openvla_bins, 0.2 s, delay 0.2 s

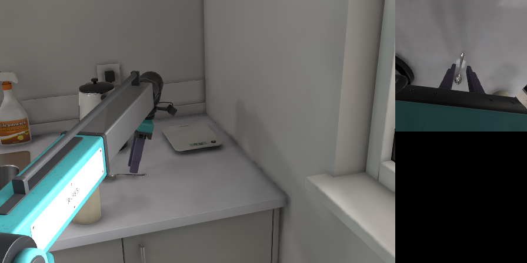R -199 106 1626, -23 92 32, 22 37 -90, 34. Camera 756, -2 -92 -38

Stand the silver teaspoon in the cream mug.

128 130 129 128 128 128 67
